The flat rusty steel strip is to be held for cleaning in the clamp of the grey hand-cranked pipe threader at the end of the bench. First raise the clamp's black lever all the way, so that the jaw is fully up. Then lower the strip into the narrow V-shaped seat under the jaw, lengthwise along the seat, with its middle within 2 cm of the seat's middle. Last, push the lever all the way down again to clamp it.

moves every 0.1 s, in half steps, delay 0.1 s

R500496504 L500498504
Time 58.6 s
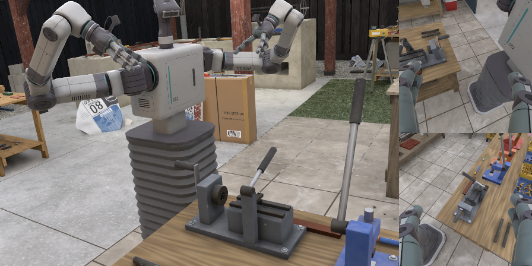C518 R450533545578562492493496400126t500425646i512574647m488574647e350559595 L546545646434562457447502585126t500575645i512426647m488426647e584571741

R514508502498494501500t500506500i500494500m500494500
R537524498495488503500t500512500i500489500m500489500
R564542493492480506500t500511500i500489500m500489500 L499498503
R582554491490474507500t500509499i500490499m500490499
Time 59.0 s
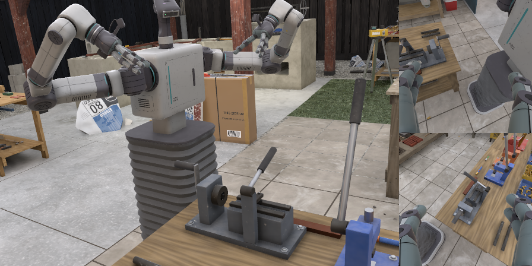C518 R457538544577564496501492400111t500435646i512564647m488564647e352559591 L546545646435562457447502585126t500575645i512426647m488426647e584571741

R593562490487470511500t500507500i500489500m500489500
R593564490485472510500t500506500i500489500m500489500
R592564492483476511500t500506500i500488500m500488500
R589564494479480512500t500506500i500489500m500489500
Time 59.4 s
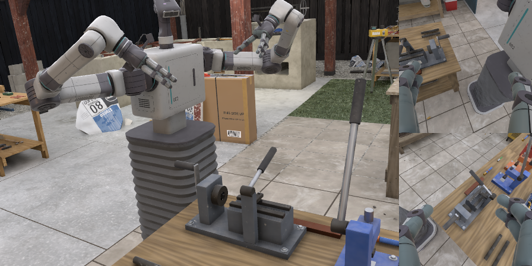C518 R476552542572569505522484404090t500443646i512551647m488551647e361557577 L546545645434562457447502585126t500575645i512426647m488426647e584571741

R593566494476482514500t500507500i500489500m500489500
R590566493476484514500t500508500i500488500m500488500
R591568495474486515500t500509500i500489500m500489500
R591568495471490514500t500509500i500495500m500495500
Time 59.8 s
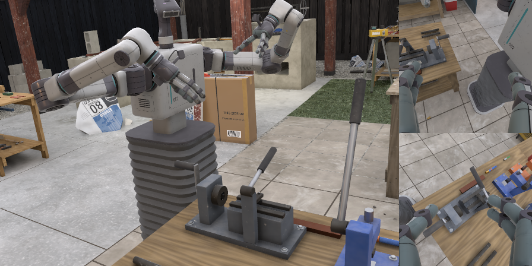C518 R495567540563577501536471411068t500452646i512537647m488537647e374556564 L546545646435562457447502585126t500575645i512426647m488426647e584571741

R591568495468494516500t500509500i500496500m500496500
R589568496466496517500t500509500
R588568497464498518500t500500499
R586568498463500516500t500506499i500493499m500493499
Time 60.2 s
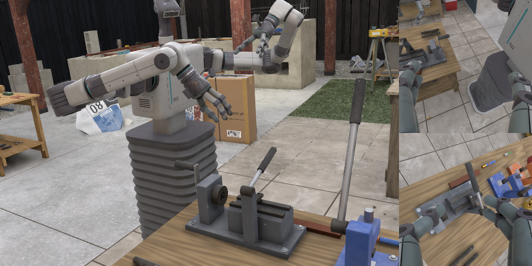C518 R514583538554583485544457421055t500461646i512534647m488534647e392559553 L546545646434562457447502585126t500575645i512426647m488426647e584571741

R584568499461500517500t500503500i500499500m500499500e604514462
R584568499461500517500t500505500i500497500m500497500
R580566494465502515500t500511499i500494499m500494499
R577574489469502513500t500501500i500502500m500502500
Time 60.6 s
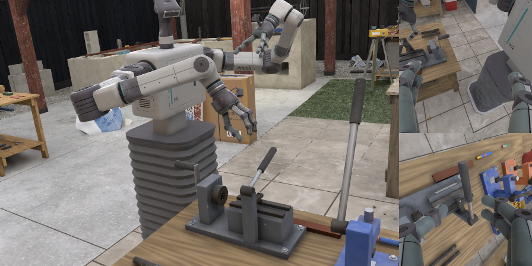C518 R532598536544582464551444435046t500467645i512530646m488530646e413562546 L546545646434562457447502585126t500575645i512426647m488426647e584571741

R564574480476502510500t500499500
R550568471485500505500
R534558470
R521544474
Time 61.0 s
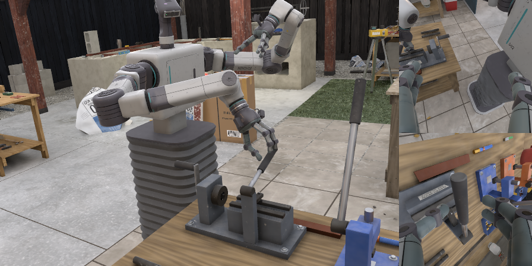C518 R543612530540579454553439441049t500466645i512533647m488533647e426567545 L546545646434562457447502585126t500575645i512426647m488426647e584571741

R511528486
R504510494
hold
hold
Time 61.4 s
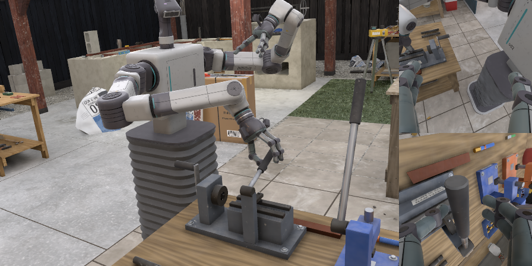C518 R545616528540579454553439441050t500466645i512533647m488533647e427568545 L546545646434562457447502585126t500575645i512426647m488426647e584571741

hold
R499496503
hold
R497492504
R497492504
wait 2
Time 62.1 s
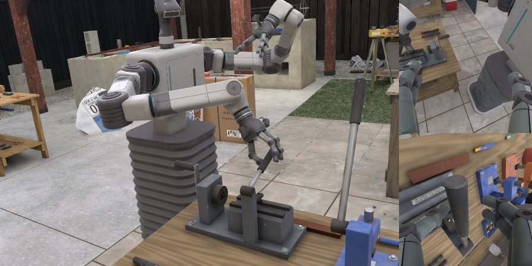C518 R545616528540579454553439441050t500466645i512533647m488533647e427568545 L546545646434562457447502585126t500575645i512426647m488426647e584571741

R495476494504506496500
R488456484513512489500
R481444476519516484500
R477444471522518480500
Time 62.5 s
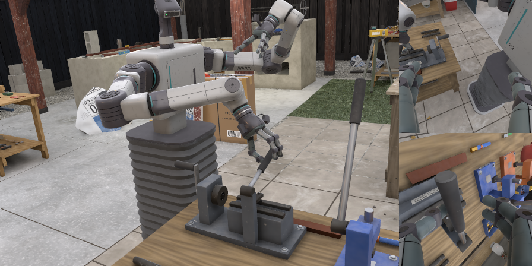C518 R543611526542580457547440435053t500462646i512533647m488533647e424567545 L546545646434562457447502585126t500575645i512426647m488426647e584571741

R476442465523520480500t500506500
R476450465526520480500t500507500
R476462465526522480500t500502500
R474464466524522481500
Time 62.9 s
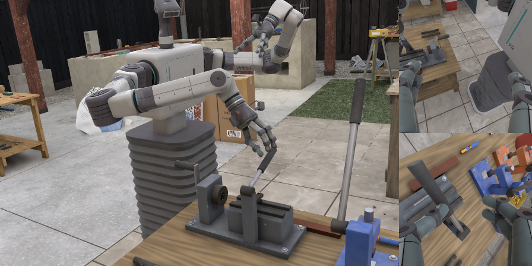C518 R539600519547581465529448420049t500467646i512533647m488533647e417565546 L546545646434562457447502585126t500575645i512426647m488426647e584571741

R474468466525522483500t500499500
R472472467525522483500
R472478465525522483500
R474482466526522485500
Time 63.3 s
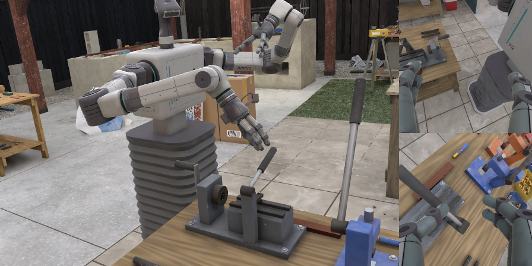C518 R534595512552580471509461408049t500466646i512533647m488533647e412565547 L546545646434562457447502585126t500575645i512426647m488426647e584571741

R473484464526524485500
R474486466526524485500
R475490468527524487500
R476492469525522488500
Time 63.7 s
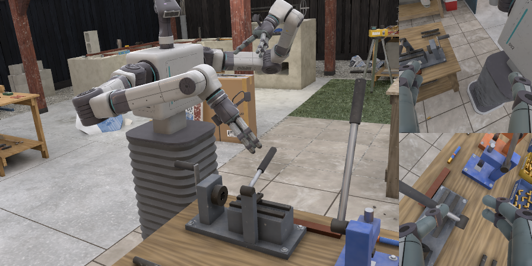C518 R528593504556580477490480403049t500466646i512533647m488533647e408565547 L546545646434562457447502585126t500575645i512426647m488426647e584571741

R478494473523522488500
R480498477522520489500
R485498483516516492500
R489498487511510495500
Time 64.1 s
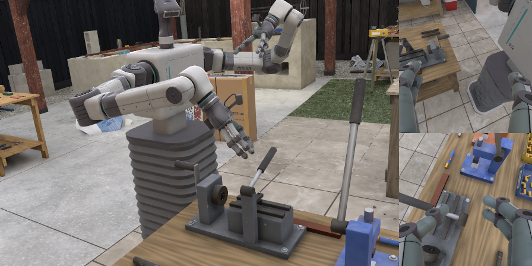C518 R524592498559579482474498403049t500466646i512533647m488533647e406565548 L546545646434562457447502585126t500575645i512426647m488426647e584571741

R496496496505506497500
hold
R500496504500500500500
hold
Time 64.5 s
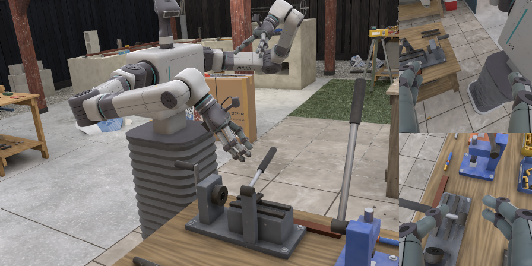C518 R523592496560578483470502405049t500466646i512533647m488533647e406565548 L546545646434562457447502585126t500575645i512426647m488426647e584571741

R498498505
R502502517492496502500
R506508530485490505500
R510514544478486509500
R512518552472484511500
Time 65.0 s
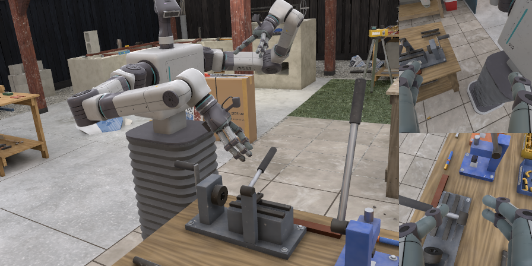C518 R524594500559578480475495403049t500466646i512533647m488533647e404565548 L546545646434562457447502585126t500575645i512426647m488426647e584571741

R512520556470482512500
R511520555471482514500
R512520556471480514500
R514520556470480512500e510496497
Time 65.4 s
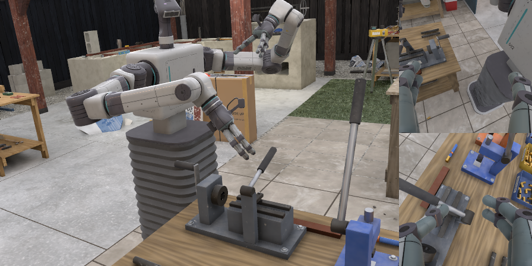C518 R527599510555578471489472405050t500466646i512533647m488533647e404565548 L546545646434562457447502585126t500575645i512426647m488426647e584571741

R513522558470482512500
R513520558470482512500
R513522558470482512500
R515520553470482512500
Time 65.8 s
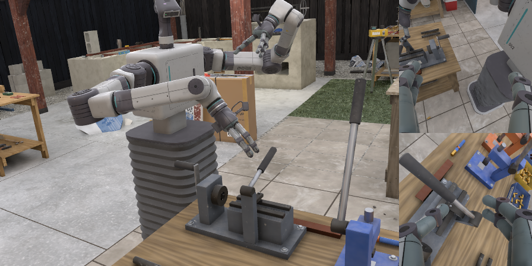C518 R530604522552576462505452412050t500466646i512533647m488533647e405565548 L546545646434562457447502585126t500575645i512426647m488426647e584571741

R519522548470480512500
R522522540470480512500
R528524526471482514500
R537524515471482514500
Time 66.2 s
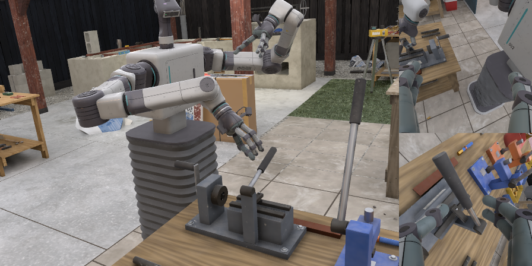C518 R534609530552571453521436426050t500466646i512533647m488533647e411567547 L546545646434562457447502585126t500575645i512426647m488426647e584571741

R544522498474484511500
R545520487476486510500
R539516483481488507500
R528510484487492504500
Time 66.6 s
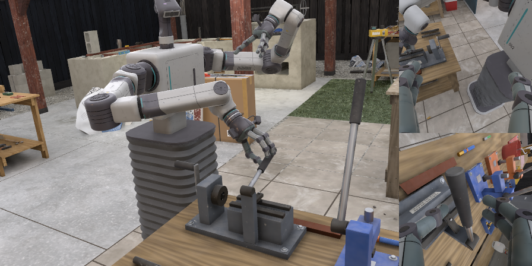C518 R543614529552567446535426442050t500466646i512533647m488533647e420570546 L546545646434562457447502585126t500575645i512426647m488426647e584571741

R513502491492496502500
hold
hold
R498496501500500500500
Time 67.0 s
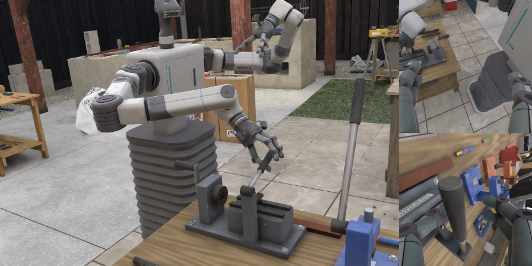C518 R546615527552565445537424447050t500466646i512533647m488533647e422570546 L546545646434562457447502585126t500575645i512426647m488426647e584571741

hold
R497488499504502498500
R492472493510504493500
R486458485518506487500
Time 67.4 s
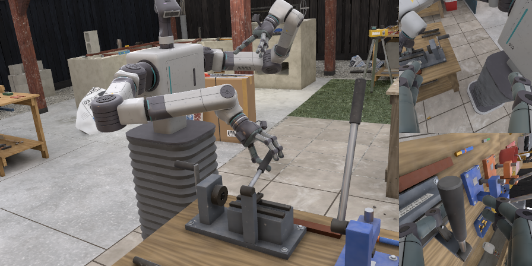C518 R546614526553565445536425445050t500466646i512533647m488533647e421570546 L546545646434562457447502585126t500575645i512426647m488426647e584571741

R481450480524510481500
R478444473527512478500
R476444469529514477500t500506499
R475450468530514479500t500508499
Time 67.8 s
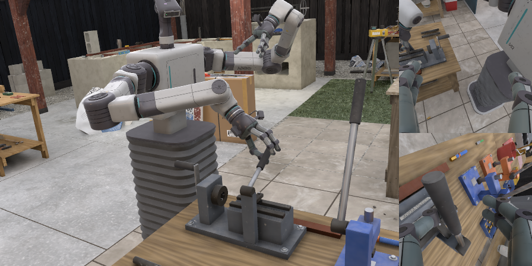C518 R543606522558567453522432430055t500460646i512533647m488533647e413567546 L546545646434562457447502585126t500575645i512426647m488426647e584571741

R474456466530514479500t500509499
R473460464530514479500t500510499
R472464460530514479500t500510498
R471466459531514480500t500511498
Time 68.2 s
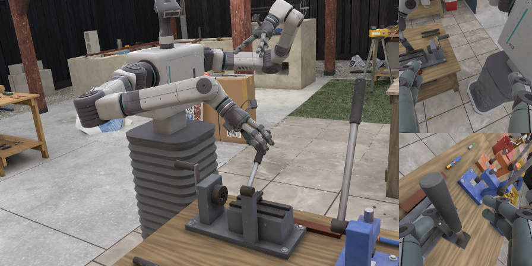C518 R538598516563567461505447416054t500461646i512533647m488533647e407566548 L546545646434562457447502585126t500575645i512426647m488426647e584571741

R468470458531514480500t500512498
R469476455531514480500
R469480455529514481500t500512498
R469484455530514483500
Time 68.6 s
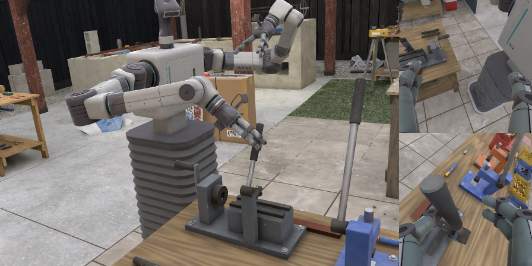C518 R533593509569566470491467406052t500464645i512533647m488533647e401565549 L546545646434562457447502585126t500575645i512426647m488426647e584571741

R468488453531514482500
R468490453531514482500t500511499
R470494457528514484500
R473496464522512487500t500511499
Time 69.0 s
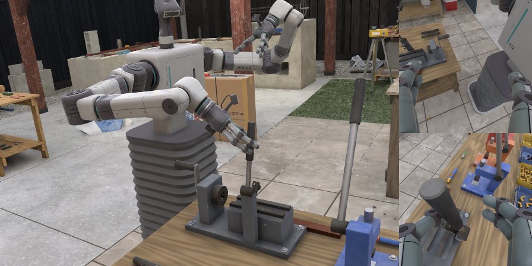C518 R527592501574564478479490403050t500466645i512533647m488533647e397565551 L546545646434562457447502585126t500575645i512426647m488426647e584571741

R480498474516510492500
R487498482511506495500
Rt500508498
hold
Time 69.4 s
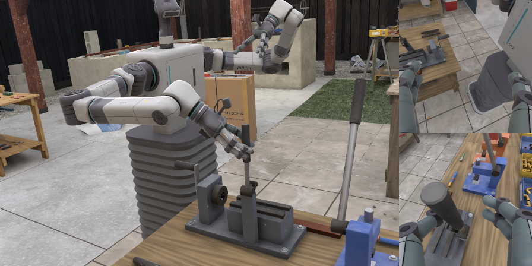C518 R525592497576562481474502404050t500466646i512533647m488533647e397565551 L546545646434562457447502585126t500575645i512426647m488426647e584571741

hold
hold
R494492519494500505500
R492484542490498512500
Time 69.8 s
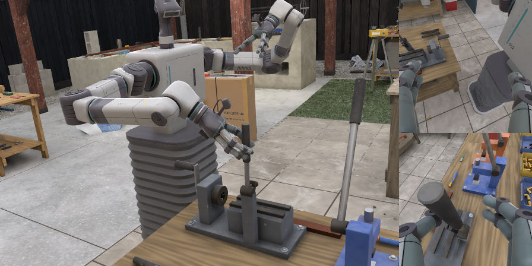C518 R525591498575562479474500404048t500468645i512533647m488533647e396564551 L546545646434562457447502585126t500575645i512426647m488426647e584571741

R475472553499502521500t500508498
R455462553510508529500t500503499i500498500m500498500
R445458556512512534500t500496501
R453466563511512530500t500493502
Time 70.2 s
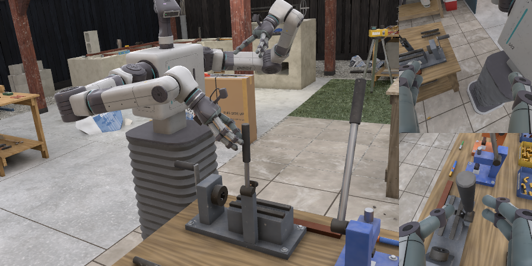C518 R516586508562575478469498405040t500474644i512532647m488532647e393561552 L545545646434562457447502585126t500575645i512426647m488426647e584571741

R495496572503504510500
R537528580492496488500
R563546578488492479500
R573546571488488479500
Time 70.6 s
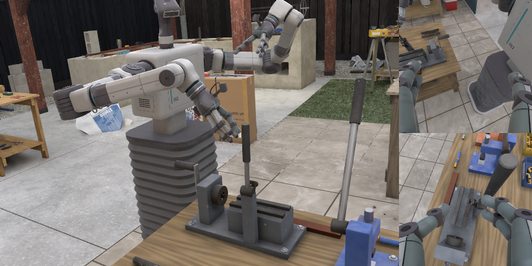C518 R519588521562575476469496405045t500468646i512531647m488531647e392561553 L546545646434562457447502585126t500575645i512426647m488426647e584571741

R584548561493484486500e544516481
R589548550496480493500e566524476
R595544538499478498500
R594550532504476503500
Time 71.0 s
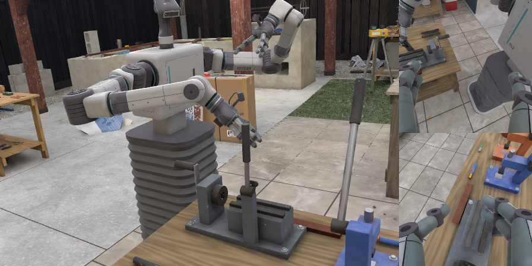C518 R540600533571568483482494402046t500468646i512531647m488531647e404566548 L546545646434562457447502585126t500575645i512426647m488426647e584571741

R595548529504476504500
R595550529504476507500
R593554526501480506500
R588562517500488504500
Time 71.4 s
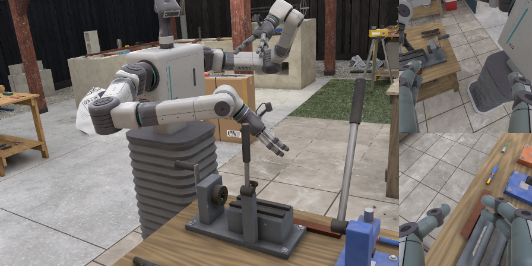C518 R560611539569572497499497400046t500468646i512531647m488531647e425574546 L546545646434562457447502585126t500575645i512426647m488426647e584571741

R578574504500500504500
R565584492497510504500
R545590478493522504500
R532596466492532502500
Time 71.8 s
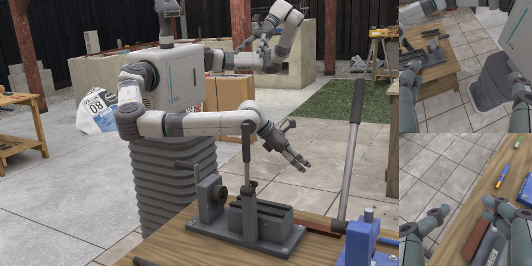C518 R574629537567574492494495400046t500468646i512531647m488531647e441581549 L546545646434562457447502585126t500575645i512426647m488426647e584571741

R518592460492536502500
R510590457490538503500
R506582459489538501500
R506570463491534500500e546514517
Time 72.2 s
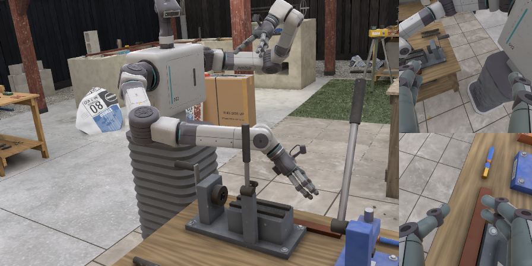C518 R578648528561574472469489405046t500468646i512531647m488531647e450585552 L546545646435562457447502585126t500575645i512426647m488426647e584571741

R504554471494528501500
R501534479496520500500
R497518490
hold
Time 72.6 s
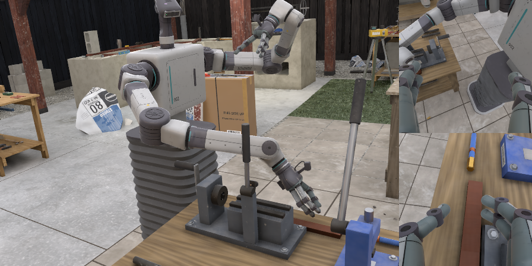C518 R578657523556573461456486411046t500468646i512531647m488531647e455587554 L546545646434562457447502585126t500575645i512426647m488426647e584571741

hold
hold
R499512489498502501500
R503530479
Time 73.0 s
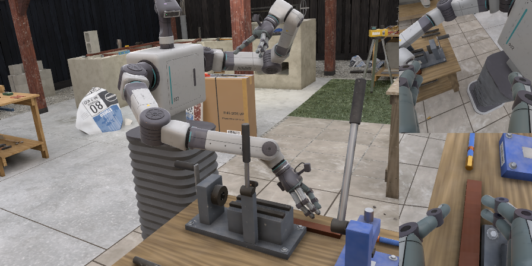C518 R578658522556573460456486412046t500468646i512531647m488531647e456588554 L546545646434562457447502585126t500575645i512426647m488426647e584571741

R501538479
R500534487
R497530495
R499524503
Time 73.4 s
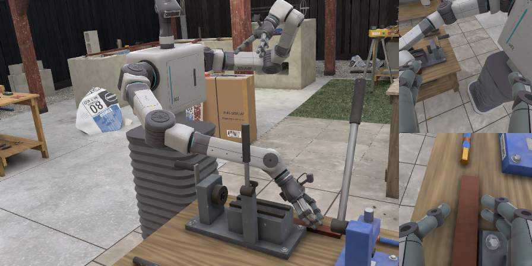C518 R579666518555573460455485412046t500468646i512531647m488531647e459591557 L546545646434562457447502585126t500575645i512426647m488426647e584571741

R504514512
R510502520
R512496525
R514496529
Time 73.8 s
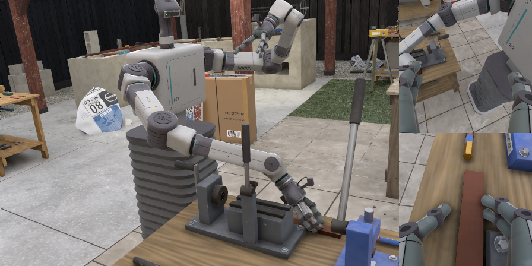C518 R580669521555573460455485412047t500468646i512531647m488534647e461592558 L546545646434562457447502585126t500575645i512426647m488426647e584571741

R514496529m500496500
R514496529
R513496527m500495499
R512496525m500494499
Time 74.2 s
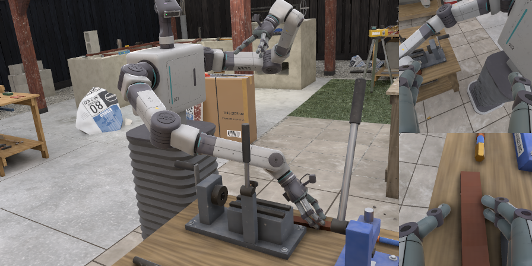C518 R583669526555573460455485412047t500468646i512531647m488534647e463592559 L546545646434562457447502585126t500575645i512426647m488426647e584571741

R507496519m500494499
Rm500494499
hold
hold
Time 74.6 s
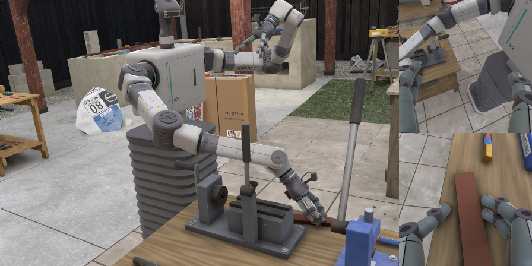C518 R585669528555573460455485412045t500468646i512531647m488530646e464592560 L546545646434562457447502585126t500575645i512426647m488426647e584571741

hold
hold
R496498500
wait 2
Rm500498500
Rm500499500
R496498502i500499500
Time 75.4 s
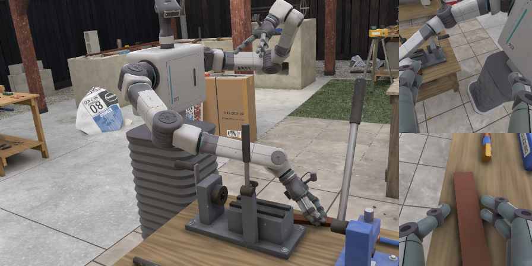C518 R584669528555573460455485412045t500468646i512531647m488529646e464592560 L546545646434562457447502585126t500575645i512426647m488426647e584571741

R487496504500494500500
R475496508498486501500
R467496510498482501500
R462496510498480501500m500501500
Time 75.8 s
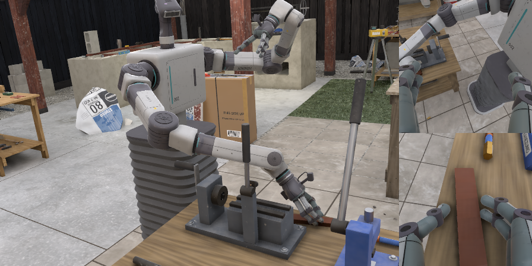C518 R581669529558573464463484409044t500468646i512530647m488529646e458592557 L546545646434562457447502585126t500575645i512426647m488426647e584571741

R462496510496480502500
R464498509496480502500t500501500m500500501
R471500510498482501500t500504499i500497499m500497499
R477502507500486500500t500507498i500495499m500494499
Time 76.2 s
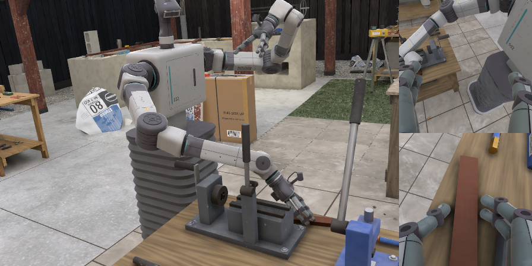C518 R574669531561573470474482405044t500469646i512530647m488530647e452591554 L546545646434562457447502585126t500575645i512426647m488426647e584571741

Rt500501500i500499500m500500499
Rt500498501m500502501
Rm500503501
Rt500500501i500498500m500498500
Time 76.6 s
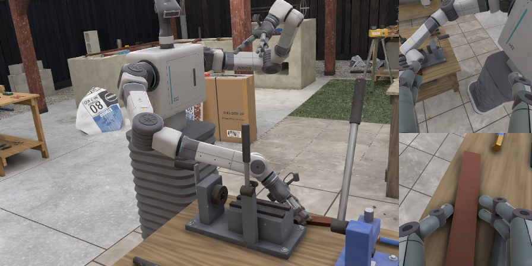C518 R572669531563573473479483404038t500473645i512528646m488529647e448591553 L546545646434562457447502585126t500575645i512426647m488426647e584571741

R499500503t500506501i500492500m500491500
Rt500511501i500489500m500488500
R498500501498500501500i500489500m500489500
Rt500504498i500498499m500497498
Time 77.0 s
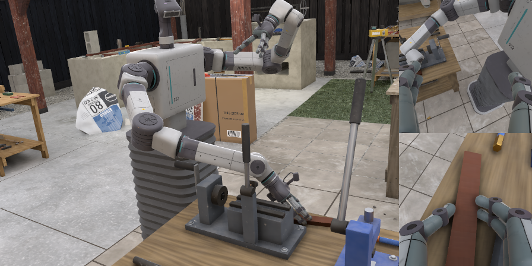C518 R572669532563573473479483404027t500478647i512519646m488524648e448591553 L546545646434562457447502585126t500575645i512426647m488426647e584571741

Rt500512494i500495497m500489495
Rt500520490i500490495m500482493
hold
Rt500521491i500490497m500479493
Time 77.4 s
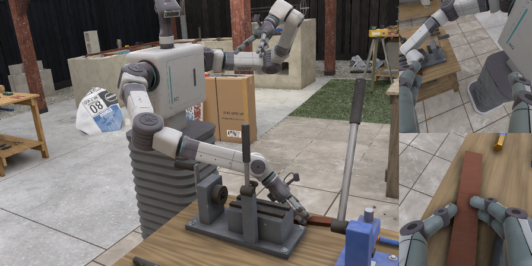C518 R573669532563573473479482404020t500480644i512511642m488524646e448591553 L546545646434562457447502585126t500575645i512426647m488426647e584571741

Rm500478493
Rm500477493
R498494501t500520492
R498476501
